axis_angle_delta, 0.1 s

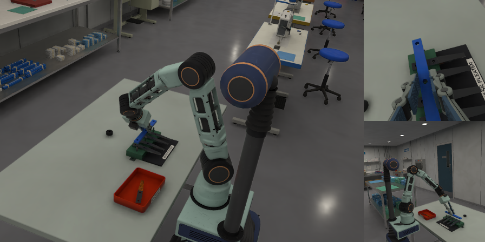R 404 -229 961, 1 -67 -74, -100 -1 -1, 20. Base. Camera -122 1035 1828, 24 -83 -51, -93 -34 12

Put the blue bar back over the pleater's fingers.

position: -0.2 0.1 -1.0; rotation: 0.44 0.57 -0.69 0.3; gripper: 0.0
base: 0.0 0.0 0.0
